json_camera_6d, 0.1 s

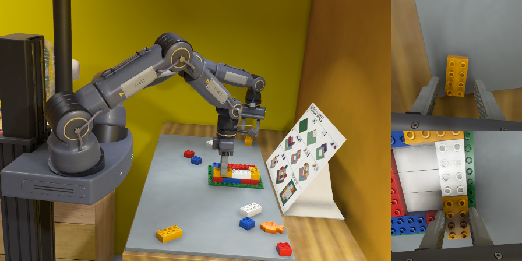R 96 135 1526, -7 95 31, -2 31 -95, 31. L 237 10 1929, -7 95 32, -97 -14 21, 48. Base. Camera 666, 7 -95 -32
{"right": {"position": [0.096, 0.135, 1.526], "rotation": [0.998, 0.067, 0.005, -0.016, 0.314, -0.949], "gripper": 0.031}, "left": {"position": [0.237, 0.010, 1.929], "rotation": [-0.241, 0.294, -0.925, -0.968, -0.137, 0.209], "gripper": 0.048}, "base": [0.000, 0.000, 0.000]}

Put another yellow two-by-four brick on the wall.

{"right": {"position": [0.095, 0.142, 1.527], "rotation": [0.998, 0.066, 0.005, -0.016, 0.314, -0.949], "gripper": 0.018}, "left": {"position": [0.237, 0.011, 1.930], "rotation": [-0.241, 0.294, -0.925, -0.968, -0.138, 0.209], "gripper": 0.048}, "base": [0.000, 0.000, 0.000]}
